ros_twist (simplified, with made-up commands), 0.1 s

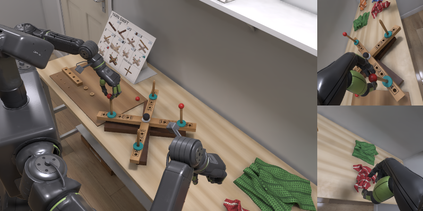R 459 -342 320, -1 0 -100, 100 -4 -1, 22, tips 15 21 124, 15 73 125, 7 44 74, -9 40 66, -21 39 59. L 372 249 202, 0 3 -100, -66 75 2, 18, tips 14 -28 124, 24 -60 125, 6 -61 124, -10 -43 56, -22 -42 51. Base. Camera 74 -659 1023, 39 63 -67, 89 -45 9

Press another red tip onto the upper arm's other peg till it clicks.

right_twist: {linear: {x: 0.000, y: 0.000, z: 0.000}, angular: {x: 0.00, y: 0.00, z: 0.00}}
right_gripper: {position: 0.022}
right_thumb: {thumb_x: 0.000, thumb_y: 0.000, thumb_z: 0.000}
right_index: {index_x: 0.000, index_y: 0.000, index_z: 0.000}
right_middle: {middle_x: 0.000, middle_y: 0.000, middle_z: 0.000}
right_ring: {ring_x: 0.000, ring_y: 0.000, ring_z: 0.000}
right_little: {little_x: 0.000, little_y: 0.000, little_z: 0.000}
left_twist: {linear: {x: 0.005, y: -0.004, z: -0.003}, angular: {x: 0.00, y: 0.00, z: 0.00}}
left_gripper: {position: 0.002}
left_thumb: {thumb_x: 0.000, thumb_y: 0.000, thumb_z: 0.000}
left_index: {index_x: 0.000, index_y: 0.000, index_z: 0.000}
left_middle: {middle_x: 0.000, middle_y: 0.000, middle_z: 0.000}
left_ring: {ring_x: 0.000, ring_y: 0.000, ring_z: 0.000}
left_little: {little_x: 0.000, little_y: 0.000, little_z: 0.000}
cmd_vel: {linear: {x: 0.000, y: 0.000}, angular: {z: 0.00}}
